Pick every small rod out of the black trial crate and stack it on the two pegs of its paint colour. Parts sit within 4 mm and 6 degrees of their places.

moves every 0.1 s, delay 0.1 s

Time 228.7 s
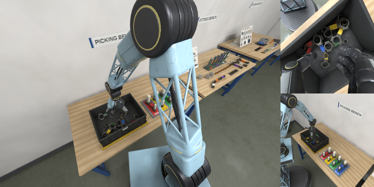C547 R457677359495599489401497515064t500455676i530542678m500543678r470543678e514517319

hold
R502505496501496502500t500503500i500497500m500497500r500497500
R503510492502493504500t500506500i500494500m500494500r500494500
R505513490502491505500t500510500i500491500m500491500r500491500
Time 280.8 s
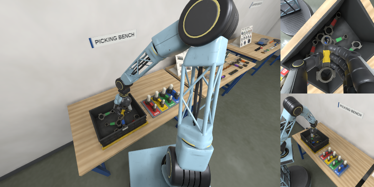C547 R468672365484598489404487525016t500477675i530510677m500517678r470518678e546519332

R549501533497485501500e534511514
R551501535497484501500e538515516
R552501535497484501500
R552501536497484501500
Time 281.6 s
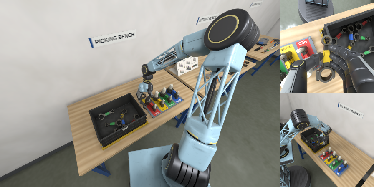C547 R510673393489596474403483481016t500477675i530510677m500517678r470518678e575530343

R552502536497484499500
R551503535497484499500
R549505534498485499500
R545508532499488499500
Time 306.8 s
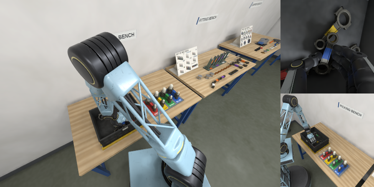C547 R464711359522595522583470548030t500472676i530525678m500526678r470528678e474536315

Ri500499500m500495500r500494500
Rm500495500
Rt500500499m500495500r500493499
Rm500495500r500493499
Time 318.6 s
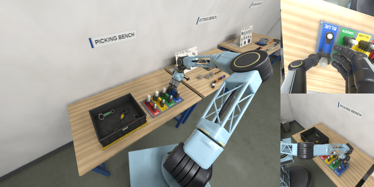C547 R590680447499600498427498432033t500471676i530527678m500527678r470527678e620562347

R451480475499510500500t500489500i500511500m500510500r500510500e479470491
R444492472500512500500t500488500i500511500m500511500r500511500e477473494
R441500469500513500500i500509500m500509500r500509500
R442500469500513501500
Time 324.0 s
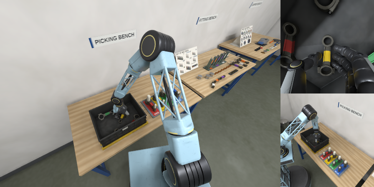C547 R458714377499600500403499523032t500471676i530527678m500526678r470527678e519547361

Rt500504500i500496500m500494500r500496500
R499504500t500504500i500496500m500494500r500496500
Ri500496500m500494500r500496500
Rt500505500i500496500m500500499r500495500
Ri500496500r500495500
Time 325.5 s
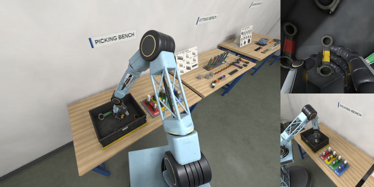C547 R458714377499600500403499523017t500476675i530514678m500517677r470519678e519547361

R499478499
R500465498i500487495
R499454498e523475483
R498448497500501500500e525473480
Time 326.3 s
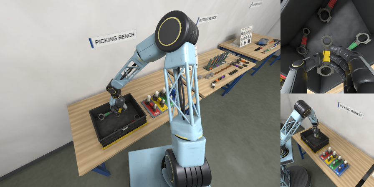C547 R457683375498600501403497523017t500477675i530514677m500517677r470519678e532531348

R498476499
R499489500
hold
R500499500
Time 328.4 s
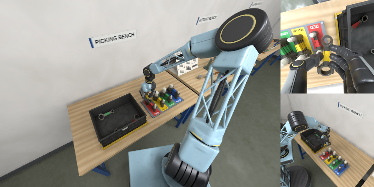C547 R519673404496600501406497467017t500477675i530514677m500517677r470519678e584530340

R553508525500488500500
R548511523500490499500t500523490m500488495
R541513519501493499500
R531512514501496500500e519515504
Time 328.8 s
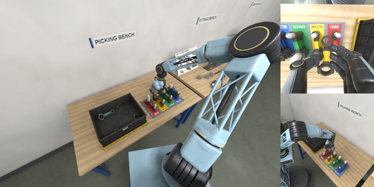C547 R541677415495600500413496450017t500477675i530514677m500517677r470519678e600538340

R517508508e512510503
R506503503
R500499500501500499500
hold
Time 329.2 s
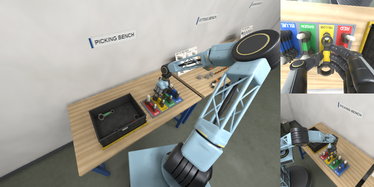C547 R549681419495600500415496447017t500477675i530514677m500517677r470519678e606543341

hold
hold
hold
R500504500499500501500
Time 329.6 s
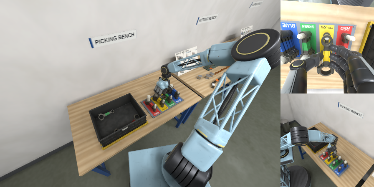C547 R550681419496600501415497447017t500477675i530514677m500517677r470519678e605543341

R501510500498501501500
R501514500498501501500
R500514500
R499513500
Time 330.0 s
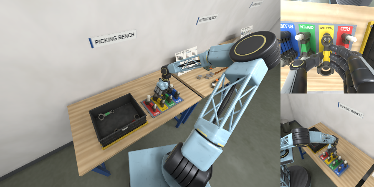C547 R550684419495600499415495448017t500477675i530514677m500517677r470519678e606545343

R500513500
R500513500
R500513499
R500512500
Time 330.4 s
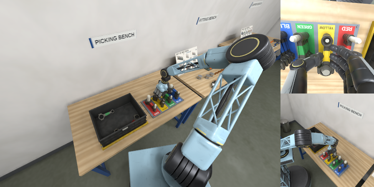C547 R550690419494600498415494448017t500477675i530514677m500517677r470519678e606549347

R500512500t500517493i500490496m500491496r500490496
R500507500t500506498i500496499m500497499r500497499
Rt500499500i500501500m500501500r500501500
hold
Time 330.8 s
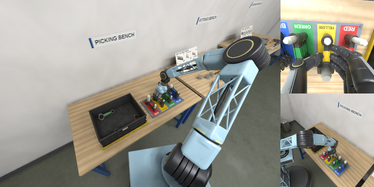C547 R550695419494600498415495448017t500476675i530515678m500517677r470519678e606551349

Ri500501500m500501500r500501500
Rt500499500i500501500m500501500
Rt500498500i500503500m500503500r500503500
Rt500497500
Rr500502500
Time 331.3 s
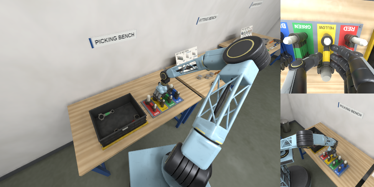C547 R550695419494600499415495448023t500473675i530518678m500520677r470522678e606551349

Rt500499500i500502500m500502500r500502500
Ri500506500m500503500r500502500
Ri500506500m500503501
Rt500501501m500503501
hold
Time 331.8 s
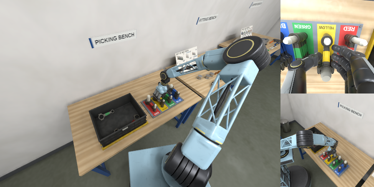C547 R550695419494600499415495448028t500472675i530523678m500523677r470525678e606551349

hold
R500489500
R500476500e502490488
R500461500e502484481
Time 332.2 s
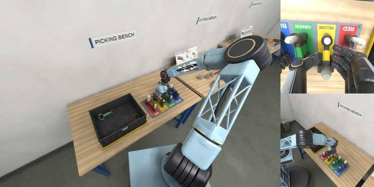C547 R550692419494600499415495448029t500473676i530525678m500525678r470525678e606550348

R498454498500501500500t500498500i500502500m500502500r500502500e498479478
R488454492500507500500t500495500i500505500m500505500r500505500e489472477
R474461484500514500500t500492500i500508500m500508500r500508500
R460476475500523501500t500489500i500510500m500510500r500510500
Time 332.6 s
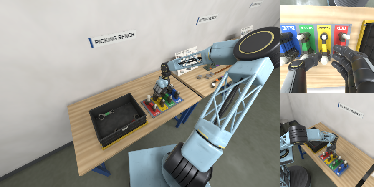C547 R547674417494600500412495453035t500470676i530528678m500528678r470528678e604541339

R451491469500528501500t500488500i500511500m500511500r500511500
R448499466500530501500t500489500i500511500m500511500r500511500
R449500466500531501500r500507500
R450499467501530501500i500504500m500504500
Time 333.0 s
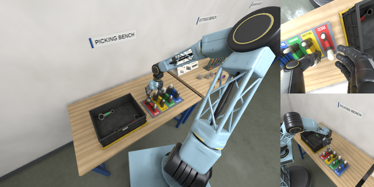C547 R527670405494600503401494491060t500458676i530541678m500541678r470541678e588528333

R450499467501529501500
R452500469501528501500e456484489
R455500471500526501500
R459500473500524501500
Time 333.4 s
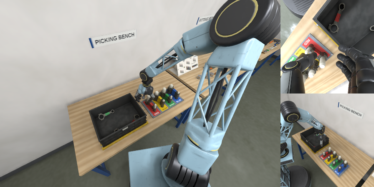C547 R508670391496600507405494532064t500455676i530543678m500543678r470542678e568518328

R460500475501522501500
R462500475501521500500
R462503476500520500500e472498498
R462508476500518500500e481505510
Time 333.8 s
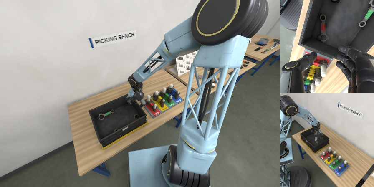C547 R491670381498600509420493560064t500455676i530543678m500543678r470542678e551515324

R464513477500514501500e484508516
R469515481500510501500e481508514
R478513486500506501500
R489508493
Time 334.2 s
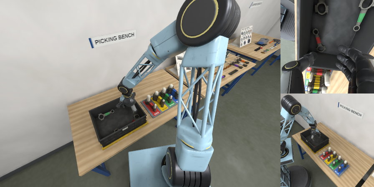C547 R478676372499600509433493574064t500455676i530543678m500543678r470542678e543517329

Re493499498
hold
hold
hold
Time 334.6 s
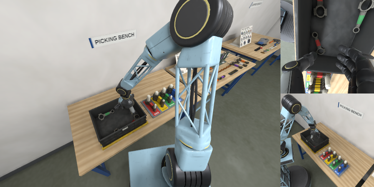C547 R476677371499600509434493574064t500455676i530543678m500543678r470542678e539517329

hold
hold
R503509504501500499500
R506520509503500498500
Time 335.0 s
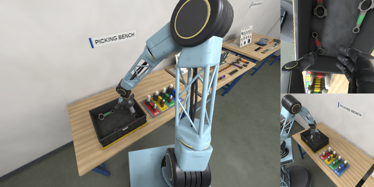C547 R476677371499600509434492574064t500455676i530543678m500543678r470542678e539517329

R510533514504500498500
R513541517505500497500
R515546520506500497500e466521524
R514546520506500497500e460523522
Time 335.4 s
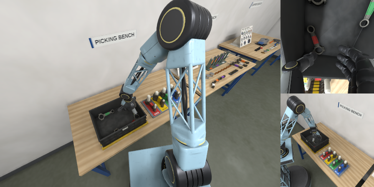C547 R481691378503599514433491574064t500455676i530543678m500543678r470542678e532522336

R512542516505500497500e459522517
R509535511504500498500e461520511
R504527506503500499500e468516507
R501520502e476513505
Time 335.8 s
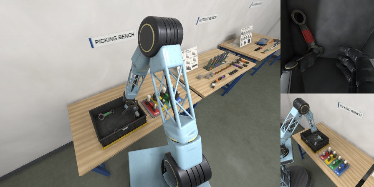C547 R485708384505598520433489574064t500455676i530543678m500543678r470542678e517531344

R493512503e484510505
R486506505e491508505
R481501506e495506505
R481500506e497506505
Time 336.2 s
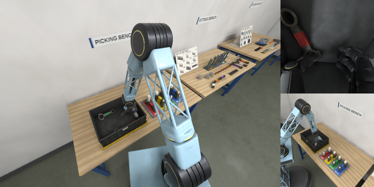C547 R481713385506598521433488573065t500455676i530543678m500543678r470542678e511536347

R481500507e497506505
R480500507e497506505
R480500507e496506505
R480500507e496506505
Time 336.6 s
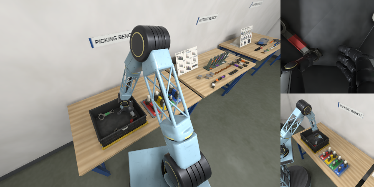C547 R473713388506598521433489573065t500454676i530543678m500543678r470542678e510538349

R480500507t500501499e495507505
R480500507e495507505
R480500506e495507504
R483500505e496506504
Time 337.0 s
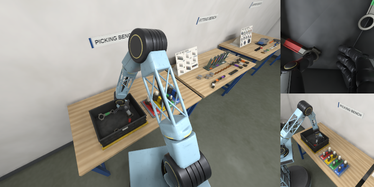C547 R465713391506598521433489573066t500454676i530543678m500543678r470542678e508541352

R489499504t500502500e497504502
Re498501501
hold
hold
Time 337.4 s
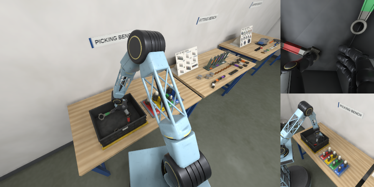C547 R461713392506598521433489573065t500455675i530543678m500543678r470542678e507543353

R500489500
R500475500
R500460500
R500451499t500500501e529474482
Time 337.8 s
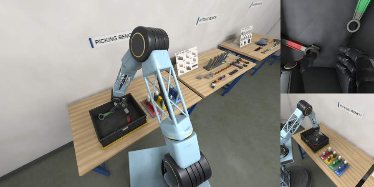C547 R461706392506598521433488573064t500455676i530543678m500543678r470542678e509540351

R500445500t500499500e532472479
R501444499500502500500e530473476
R502450497499512500500
R503459494497524501500
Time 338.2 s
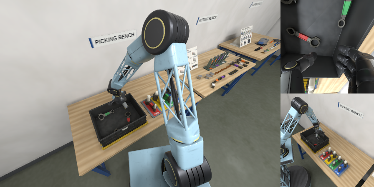C547 R461684392506597522435487575065t500455676i530543678m500543678r470543678e521528342

R505473492496535502500
R507485491496542502500
R507494490496545503500
R507497490497546504500e498498495
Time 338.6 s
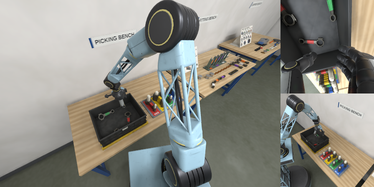C547 R464674388512599512480490598065t500455676i530543678m500543678r470543678e523523334

R508498490498545504500e500497495
R509499490499545504500e500495493
R508500489500545505500
R508501488500545505500
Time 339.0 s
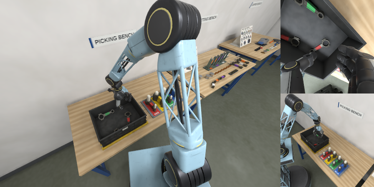C547 R467673384510599503544493589065t500455676i530543678m500543678r470543678e523521331

R509503486501544505500
R510505485502543504500
R511509483502538504500
R511510484502530503500
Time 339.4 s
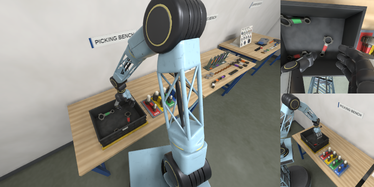C547 R470675378504600500589496546065t500455676i530543678m500543678r470543678e521518326

R508507490501517502500
R502503496500506500500
R500500500500501500500
R500500500
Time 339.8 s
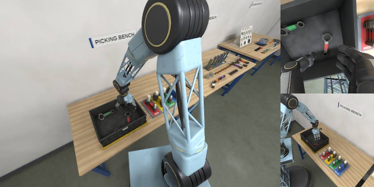C547 R473677374503600501597497525065t500455676i530543678m500543678r470543678e520517322

hold
hold
hold
R500510498t500503500i500497500m500496500r500496500
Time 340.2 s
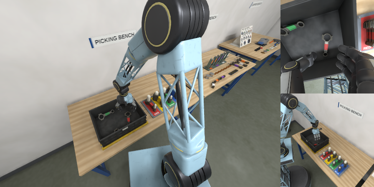C547 R473677374502600501597498526065t500455676i530543678m500543678r470543678e521517322

R501520496500501500500t500507500i500493500m500493500r500493500
R501528495t500510500i500490500m500490500r500490500e490511516
R501528495500502500500t500512500i500489500m500489500r500489500e489512517
R502529495t500502500i500499500m500498500r500499500e486513516
